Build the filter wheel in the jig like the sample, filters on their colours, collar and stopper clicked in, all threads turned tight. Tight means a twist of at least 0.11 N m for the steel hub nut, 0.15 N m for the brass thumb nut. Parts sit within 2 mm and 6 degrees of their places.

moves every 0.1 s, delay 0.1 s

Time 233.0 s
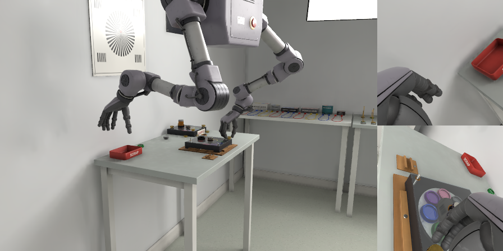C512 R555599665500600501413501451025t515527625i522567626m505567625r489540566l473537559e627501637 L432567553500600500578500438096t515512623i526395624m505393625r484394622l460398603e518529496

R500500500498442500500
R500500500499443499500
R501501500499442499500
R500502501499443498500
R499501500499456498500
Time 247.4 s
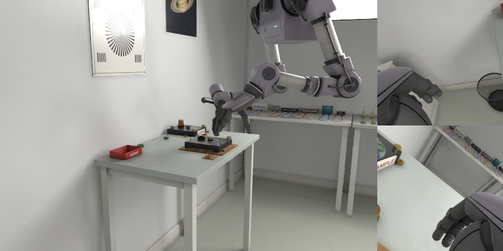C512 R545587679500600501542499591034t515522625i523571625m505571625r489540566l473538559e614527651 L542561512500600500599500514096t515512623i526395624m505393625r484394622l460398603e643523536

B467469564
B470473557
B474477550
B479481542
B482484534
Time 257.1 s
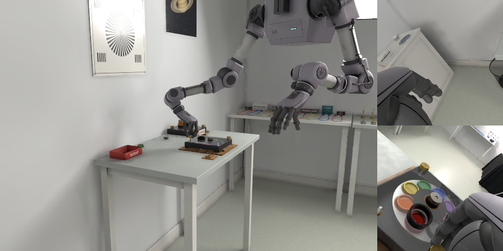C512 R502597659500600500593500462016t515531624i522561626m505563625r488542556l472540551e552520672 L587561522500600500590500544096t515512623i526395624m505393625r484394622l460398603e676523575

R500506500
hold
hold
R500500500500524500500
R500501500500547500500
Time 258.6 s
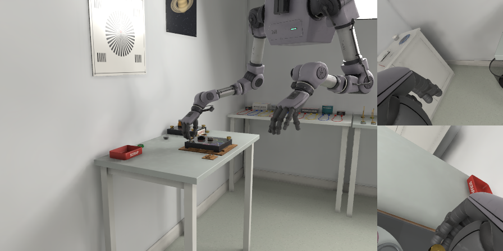C512 R503599658501600500421501439016t515532624i522561626m505563625r488542556l472540551e592524697 L587561522500600500590500544096t515512623i526395624m505393625r484394622l460398603e676523575

R499500499501553501500
R499500499501554501500
R499501499501554501500t503514496i499492497r500501500l500501500
R499501499501556501500
R498500500501558501500
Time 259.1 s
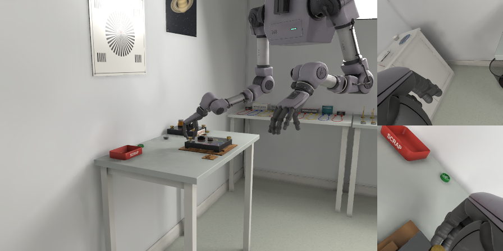C512 R502599657501600499405501532016t515531624i522561625m505563625r488542556l472540551e601530675 L587561522500600500590500544096t515512623i526395624m505393625r484394622l460398603e676523575

R498500500501558500500
R498500500501559500500
R499500500501559500500
R499500500501559500500
R499500501501559499500
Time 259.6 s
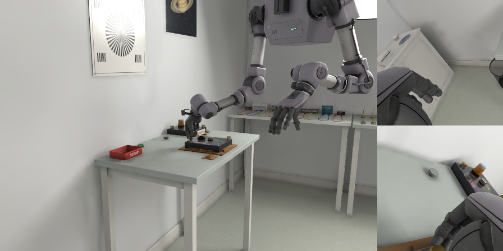C512 R502599658499600500481500598016t515531624i522561625m505563625r488543556l472541551e585530657 L587561522500600500590500544096t515512623i526395624m505393625r484394622l460398603e676523575

R499500501500559499500
R499500501500558499500
R499499501500547499500
R499499500501526499500
hold
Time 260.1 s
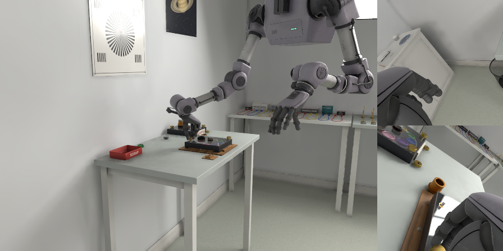C512 R502599658500600501570500572016t515531624i522560625m505563625r488543556l472541551e559523652 L587561522500600500590500544096t515512623i526395624m505393625r484394622l460398603e676523575

hold
hold
R500500500499498500500t501508498i500496499m500496499
R501500500499496500500t500501500i500499500m500499500
R501500500500492500500t500499500i500501500m500501500
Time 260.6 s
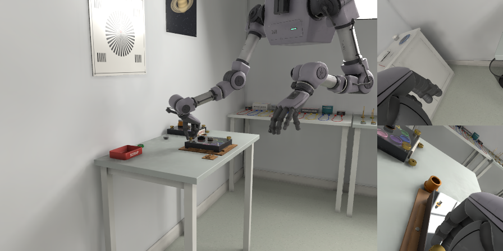C512 R502599658500600500569500572016t515531624i522561625m505563625r488543556l472541551e558523652 L587561522500600500590500544096t515512623i526395624m505393625r484394622l460398603e676523575

R500500500501485500500
R500499499500468500500t500499500i500501500m500501500
R500499499500452500500i500501500m500501500
R501500499500444500500t500497500i500503500m500503500
R501500499500443500500
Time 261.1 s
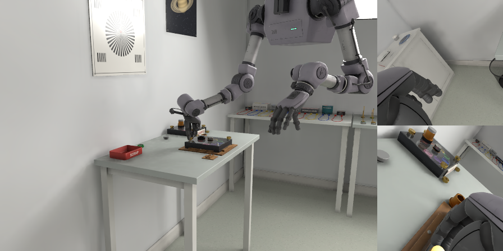C512 R501599658500600500511500599022t515528625i522564625m505566625r488543556l472541551e574528653 L587561522500600500590500544096t515512623i526395624m505393625r484394622l460398603e676523575

R501499500500442501500i500503500r500500501l500500501
R501500499500442501500m500499500r500499505l500499504
R501500499500442501500m500499500l501497506
R501500500500442501500r500499505l501498506
R501500500500441501500r500499505
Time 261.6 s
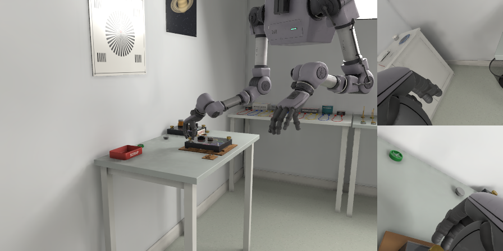C512 R502598657501600500426500567025t515527625i522566625m505567625r488542560l473538556e594531663 L587561522500600500590500544096t515512623i526395624m505393625r484394622l460398603e676523575

R501499500500441501500r500499504l500500502
R500499500499445500500r500499503
R500499500499447500500
R500499501499448500500l500500501
R501499501499447500500r500500501
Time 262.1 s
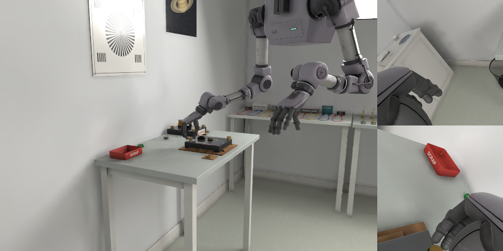C512 R502599658500600502407501463025t515527625i522566625m505567625r489540565l473538559e599527688 L587561522500600500590500544096t515512623i526395624m505393625r484394622l460398603e676523575

R500499500499447499500
R500499500499446499500
R500499500498444499500
R500499500498443499500
R499498500499442499500
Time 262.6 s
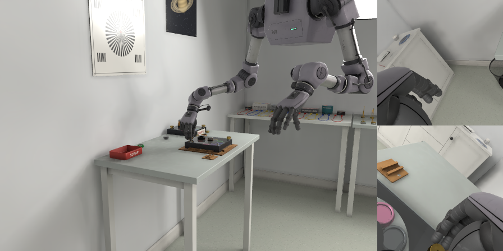C512 R503599658499600501481501402025t515527625i522566625m505567625r489540566l473538560e578522700 L587561522500600500590500544096t515512623i526395624m505393625r484394622l460398603e676523575

R500498500499442498500
R500499500500442498500
R499499500500441498500
R499499499500442498500
R500500500501442498500
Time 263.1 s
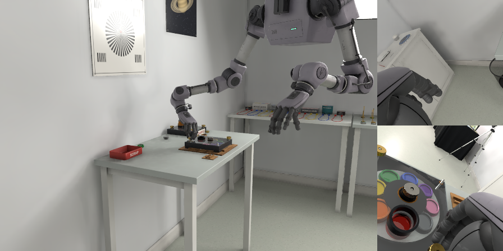C512 R502599658499600500568501427025t515527625i522566625m505567625r489540566l473538560e559522685 L587561522500600500590500544096t515512623i526395624m505393625r484394622l460398603e676523575

R500501500501441499500
R500501499501442499500
R500500499501454499500
R500499499501476499500
hold
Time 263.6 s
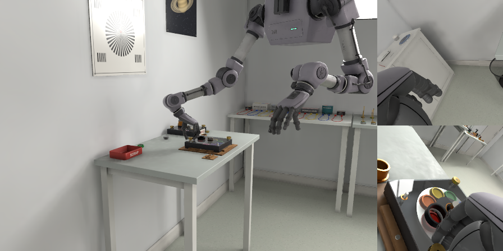C512 R502599658500600499599500513025t515527625i522566625m505567625r489540566l473538560e550520660 L587561521500600500590500544096t515512623i526395624m505393625r484394622l460398603e676523575

hold
R500500499
hold
Rt500503500i500498500m500498500
Rt500506500i499495500m500495500
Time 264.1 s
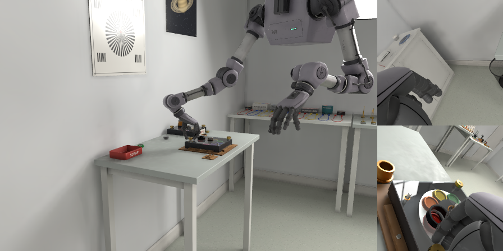C512 R502599658500600500599500513025t515527625i522566625m505566625r489540566l473538560e550520660 L587561522500600500590500544096t515512623i526395624m505393625r484394622l460398603e676523575

Ri499495500m500495500
Rt500503500i499494500m500495500
Rt500503499i500498499m500498499
Rt500508498i500497499m500497498r500500499l500500499
Rt501512496i500496498m500495497r500500497l500500497
Rt501513496i500494498
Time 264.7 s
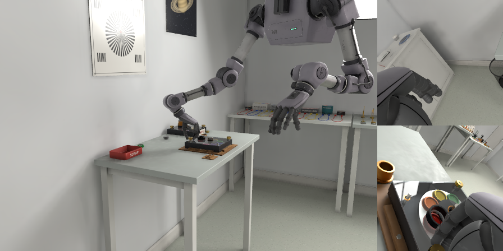C512 R502599658500600500599500513017t515530625i522562626m505563625r489540566l473538559e550520660 L587561522500600500590500544096t515512623i526395624m505393625r484394622l460398603e676523575

R500500500500504500500m500494498r500500497l500500498
R501500500500524500500r500500497l500500498
R501500500500546500500r500500497l500500498
R501500500500557500500
R501500500500559500500r500501497l500500498
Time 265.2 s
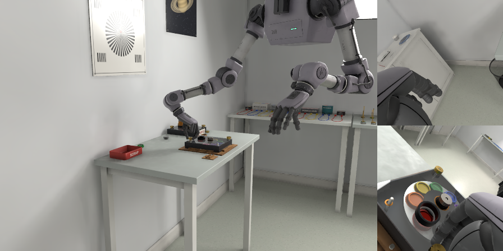C512 R502599658500600501591501459016t515531624i522562625m505563625r489540560l473538555e551520671 L587561522500600500590500544096t515512623i526395624m505393625r484394622l460398603e676523575

R501500499499560501500
R501500499499560501500r500501497l500501498
R500500499498559501500
R500500499498560501500
R500500499499560501500r500501499l500501498
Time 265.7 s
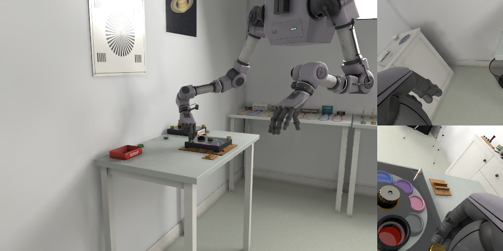C512 R503599658500600501507501400016t515531624i522562625m505563625r488542557l473539553e571522696 L587561522500600500590500544096t515512623i526395624m505393625r484394622l460398603e676523575

R499500499499559501500
R499500499499557501500
R499500499500556502500
R499500499500554502500
R499500499500552502500
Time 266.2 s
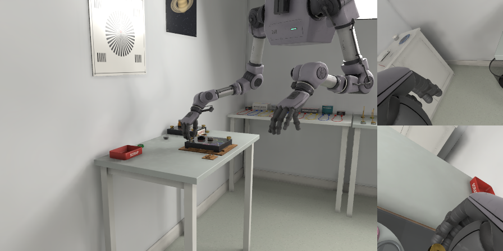C512 R503599658501600500423501436016t515531624i522562625m505563625r488543556l472540551e591524697 L587561522500600500590500544096t515512623i526395624m505393625r484394622l460398603e676523575

R498500500501551501500
R498500500501551501500
R498500500501552501500
R498500500501555500500
R498500500501558500500
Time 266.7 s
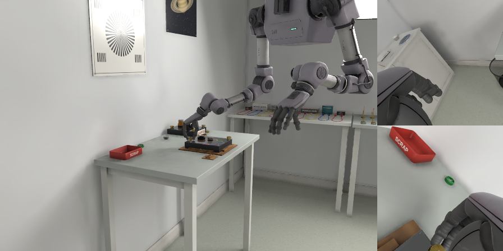C512 R502599657500600499403500525016t515531624i522561625m505563625r488543556l472540551e601529677 L587561522500600500590500544096t515512623i526395624m505393625r484394622l460398603e676523575

R498500501502559500500
R499500501502559500500
R499500501501560500500
R500500501501559499500
R500500501501559499500
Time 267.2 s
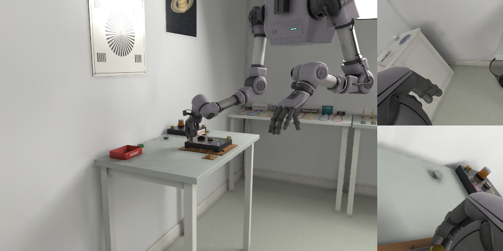C512 R502599658499600499476500597016t514531624i522561625m505563625r488543556l472540551e587530658 L587561522500600500590500544096t515512623i526395624m505393625r484394622l460398603e676523575

R500500501500559499500
R500500501500561499500
R501499501500552498500t503512497i500496499l500501500
R501499500500530498500
hold
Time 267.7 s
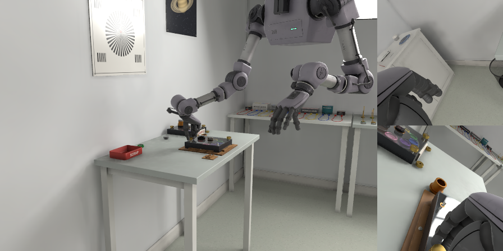C512 R502599658499600501570500572016t515531624i522561625m505563625r488543556l472540551e559523652 L587561522500600500590500544096t515512623i526395624m505393625r484394622l460398603e676523575

hold
hold
R500500501500498499500t501508498i500497499m500496498
R500500500500496500500t500502500i500499500m500499500
R500499500500492500500t500499500i500501500m500501500
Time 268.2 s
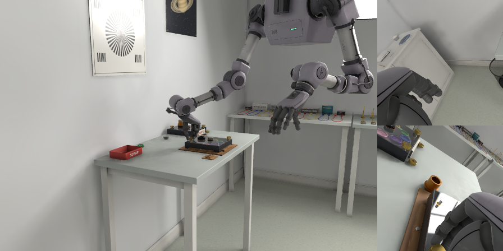C512 R502599658500600501569499572017t515531624i522562625m505563625r488543556l472541551e559523652 L587561522500600500590500544096t515512623i526395624m505393625r484394622l460398603e676523575

R500499500500485500500
R500499500500468500500i500501500m500501500
R500499499500452500500t500499500i500502500m500501500
R501499499500444500500t500497500i500503500m500503500
R501499499500442500500m500503500
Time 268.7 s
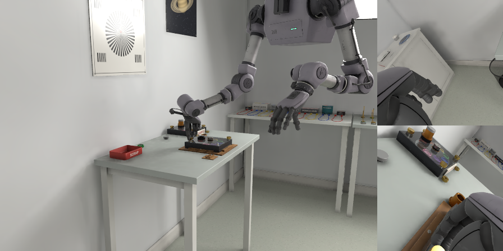C512 R501599658500600500521500598021t515528625i522564625m505565626r488543556l472541551e569527652 L587561522500600500590500544096t515512623i526395624m505393625r484394622l460398603e676523575

R500499500500442500500i500502500r500500501l500500501
R501500499500441500500r500499505l500499504
R501500499500442501500i500501500r500499505l501497505
R501500500500442501500m500499500r500499505l501498506
R501500500500443501500r500499505
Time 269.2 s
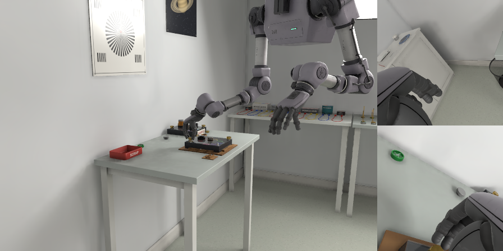C512 R502599657501600501419500559026t515526625i522567625m505567626r488541561l473538556e597531667 L587561522500600500590500544096t515512623i526395624m505393625r484394622l460398603e676523575

R501500500499442501500r500499504l500500503
R501499500499443500500r500499503
R500499500499445500500
R499499500499446500500
R500499500499447500500
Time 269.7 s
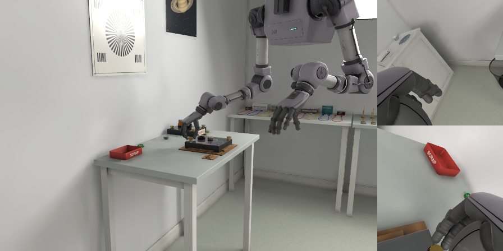C512 R502599657500600502404501472025t515526625i522567625m505567626r489540566l473538559e601528684 L587561522500600500590500544096t515512623i526395624m505393625r484394622l460398603e676523575

R500499500498447500500
R500499500498446499500
R500499501499444499500
R500499500499443499500
R500499500499441499500
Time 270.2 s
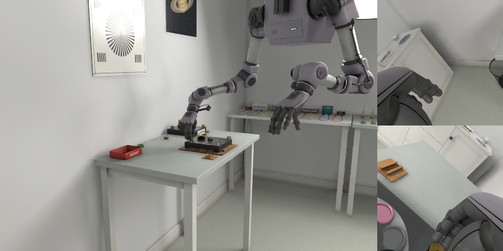C512 R503599658499600502470501405025t515526625i522567625m505567626r489540566l473538559e583522700 L587561522500600500590500544096t515512623i526395624m505393625r484394622l460398603e676523575

R499498500499441498500
R499498500499442498500
R500499500500443498500
R500500500500442498500
R499500499501441499500
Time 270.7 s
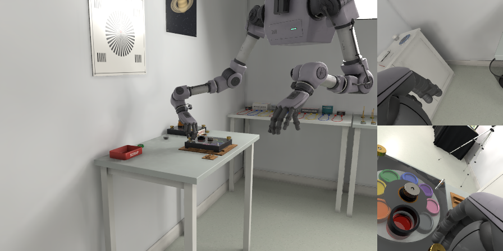C512 R503599659499600500568501427025t515526625i522567625m505567626r489540566l473538559e559522685 L587561522500600500590500544096t515512623i526395624m505393625r484394622l460398603e676523575

R499500499501441499500
R500501499501442499500
R500500499501454498500
R500499498502478499500
R500499500502493500500
